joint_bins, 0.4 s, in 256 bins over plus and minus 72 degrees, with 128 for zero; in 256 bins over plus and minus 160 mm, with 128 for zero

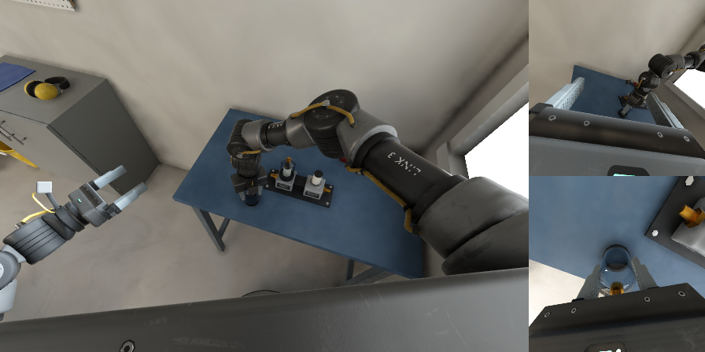R joints 77 -9 -122 60 -58 3 -31, 519 5 50, 0 0 -100, 26 -97 0, 52. L joints -14 34 20 119 -48 10 -124, 459 304 283, 71 -70 -7, -67 -70 24, 110. Torso joints 873. Camera 121 -6 756, 55 -5 -83, -9 -100 0

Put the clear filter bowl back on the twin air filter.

143 136 131 151 125 130 117 97 128 128 128 128 128 128 128 255 128
